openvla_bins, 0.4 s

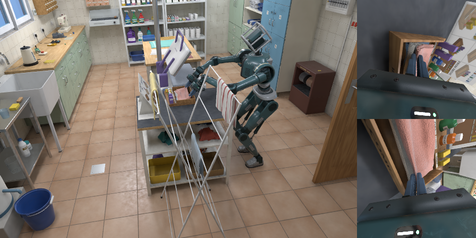R 80 -322 2538, -60 72 34, -78 -46 -42, 4. L 111 -219 2364, -61 72 33, -77 -46 -43, 5. Base. Camera 1134, -4 -85 -52

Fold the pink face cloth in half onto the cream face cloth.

126 126 127 129 128 128 55 126 126 127 128 128 128 54 128 128 128
